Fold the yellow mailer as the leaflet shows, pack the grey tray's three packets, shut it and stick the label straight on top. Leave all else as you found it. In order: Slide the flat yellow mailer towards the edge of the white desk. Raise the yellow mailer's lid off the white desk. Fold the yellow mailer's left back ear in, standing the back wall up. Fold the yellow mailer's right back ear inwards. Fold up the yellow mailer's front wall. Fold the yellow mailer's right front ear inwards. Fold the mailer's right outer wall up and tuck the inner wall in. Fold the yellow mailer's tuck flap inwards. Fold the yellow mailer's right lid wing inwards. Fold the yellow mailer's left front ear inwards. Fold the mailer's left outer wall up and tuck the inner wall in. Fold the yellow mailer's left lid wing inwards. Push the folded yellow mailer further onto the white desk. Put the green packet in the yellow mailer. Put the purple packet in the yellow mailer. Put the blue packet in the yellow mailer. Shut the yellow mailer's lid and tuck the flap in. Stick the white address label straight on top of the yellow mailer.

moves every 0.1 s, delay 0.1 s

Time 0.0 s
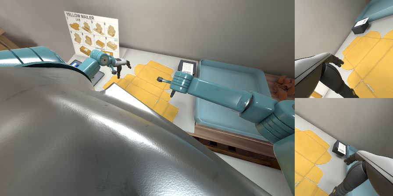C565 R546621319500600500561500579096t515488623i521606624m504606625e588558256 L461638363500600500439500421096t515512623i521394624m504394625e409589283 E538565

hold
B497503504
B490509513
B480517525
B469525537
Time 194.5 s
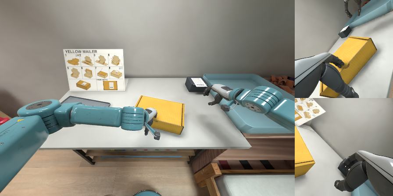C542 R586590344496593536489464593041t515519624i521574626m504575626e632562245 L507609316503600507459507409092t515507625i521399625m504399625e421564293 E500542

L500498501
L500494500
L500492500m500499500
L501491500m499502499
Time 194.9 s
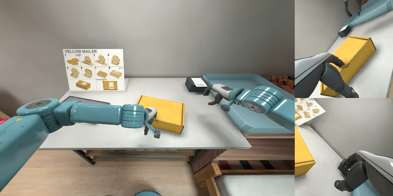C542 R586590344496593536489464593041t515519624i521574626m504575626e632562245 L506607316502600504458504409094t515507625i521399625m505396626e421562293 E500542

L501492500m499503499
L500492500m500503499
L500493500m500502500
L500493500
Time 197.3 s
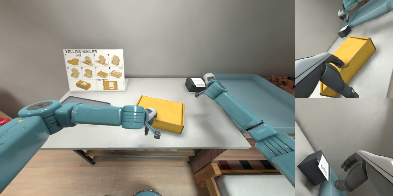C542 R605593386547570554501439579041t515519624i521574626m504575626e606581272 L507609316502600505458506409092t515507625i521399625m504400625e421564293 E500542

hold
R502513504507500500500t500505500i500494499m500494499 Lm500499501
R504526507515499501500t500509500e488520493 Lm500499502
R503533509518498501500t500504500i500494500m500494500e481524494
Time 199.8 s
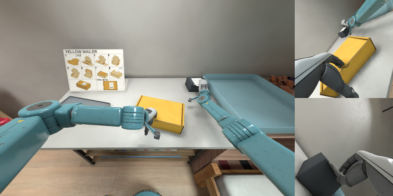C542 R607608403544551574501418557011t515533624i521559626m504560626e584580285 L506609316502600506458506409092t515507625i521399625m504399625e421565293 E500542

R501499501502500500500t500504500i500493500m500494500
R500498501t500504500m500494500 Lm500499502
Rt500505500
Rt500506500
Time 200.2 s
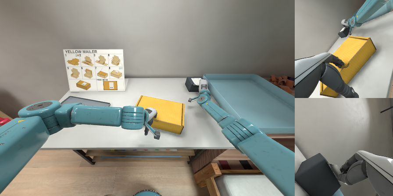C542 R607607403544549575501416555000t515538625i521553626m504552626e584580285 L507609316502600506458506409092t515507625i521399625m504400626e421565293 E500542

R500501501500500500500t500503499i500495498m500499499
Rt501506497i499492497m500497498
Rt501510496i499490497m500496498 Lm500499500
Rt501511496 Lm500498500
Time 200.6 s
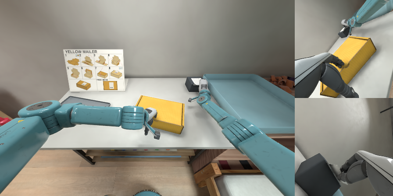C542 R607607403544549575501416555000t515538625i521552626m504551625e584580285 L507609316502600506458507409092t515507625i521399625m504400626e421564293 E500542

R500496501t501511496
R500489501501500500500
R500481501
R500477501501500500500
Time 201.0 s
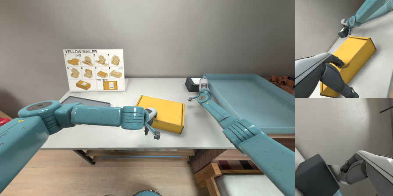C542 R607605403544549575501416554000t515539624i522551626m504551625e585580285 L507609316502600506458506409092t515507625i521399625m504400625e421564293 E500542

R500473498501500500500i499492497
R500472493m501496498
R501467485
R501464476
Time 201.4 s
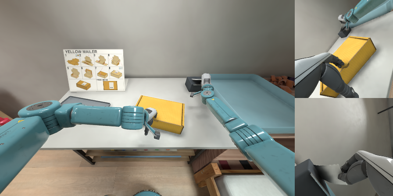C542 R607594402544548576501415553000t515540624i522550626m504551625e591583280 L507609316502600506458506409092t515507625i521399625m504399625e421565293 E500542

R500471478
R499486489
Lm501499500
hold
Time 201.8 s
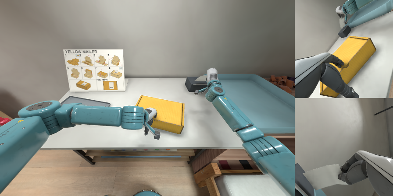C542 R607582394544548576501415553000t515540624i522550626m504551625e599586273 L506609316502600506458506409092t515507625i521399625m504399625e421565293 E500542

hold
Lm500499501
hold
hold
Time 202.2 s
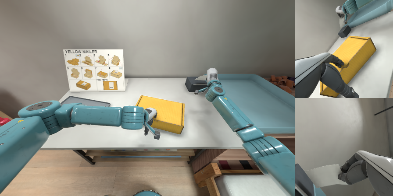C542 R607582394544548576501415553000t515540624i522550626m504551625e599586273 L506609316502600506458506409092t515507625i521399625m504399625e421565293 E500542

hold
hold
R484499492500501500500 L500504500t500496500i500506500m500506501
R467499482500503500500e498511491 L500502500t500490499i500512500m500512500
R460500477500504500500 L500500500t500490499i500512500m500513500
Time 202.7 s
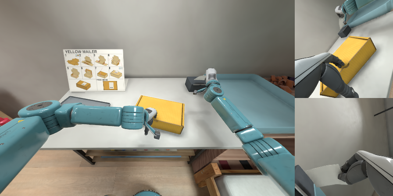C542 R603582391545548575501415553000t515540624i522550626m504551625e598587272 L506609316502600506458506409087t515504625i521403625m504400625e421564293 E500542

R461499476500504500500 L499498499t500492499i500505500
R461499476500503500500 L500496499i500503500e500493502
R462499477500503500500 L500494500t500496500i500504500m500500501
R463499478500503500500 L499491501t500499500i500501500m500501500
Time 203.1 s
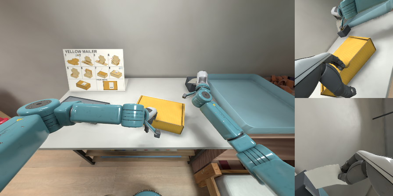C542 R584581380549548573504415553000t515540624i522550626m504551625e593595268 L506608316502600504458504409067t516494624i521413625m504412625e421562293 E500542

R464499478500503500500 L497488502m500501500
R465500478500504500500 L490484509
R466500478500504500500e481509498 L484481516500501500500
R466501478500503500500 L482486520499505500500
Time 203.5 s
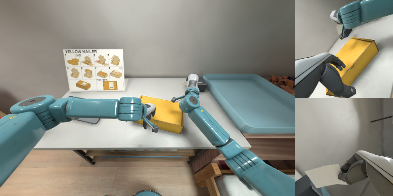C542 R571581371552548570507415552000t515540624i522550626m504551625e586599267 L504602319501600504458504409066t516493624i521413625m504412625e420560293 E500542

R467501479500503499500 L485493521499510500500
R468501480500503500500 L486497523499516501500
R469500481500503500500 L486497524499521501500
R472501482500503500500e484502502 L486497525499524501500
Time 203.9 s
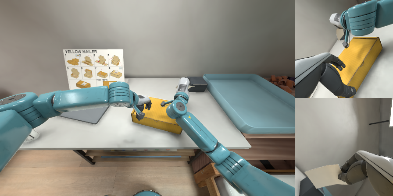C542 R557581362555548568509415552000t515540624i522550626m504551625e577602265 L497599328501600501443502418066t516494624i521412625m504413625e412556291 E500542

R474501483500503500500e490498506 L487498525499525501500
R477501484500502500500e489499505 L490498525499525501500
R477501485500502500500 L491498525500525501500
R477501485500502500500 L493498525500525501500
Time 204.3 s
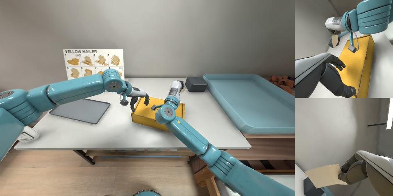C542 R547582355558548566511415552000t515540624i522550626m504551625e572603266 L492598338500600500417499444066t516494624i521412625m504413625e408552290 E500542

R476501484499503500500t502509497 L494499526499525502500
R475502483499503500500 L496499526499525502500
R473503482500503500500 L498499526500523502500
R472503481500503500500 L500500524500517502500
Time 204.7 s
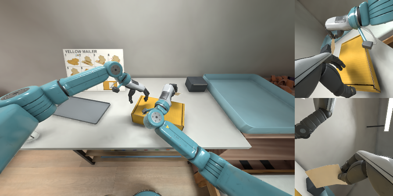C542 R536582348560548564513415552000t515540624i522550626m504551625e563604265 L490597349497600498403497476066t516494624i521412625m504413625e417552294 E500542

R472502481500503500500e481497502 L502499521501511502500
R473503481500503500500e487492510 L503501516501502503500
R476502482500503500500e489490512 L503502512500495503500
R485502489e493494508 L502502507500495502500
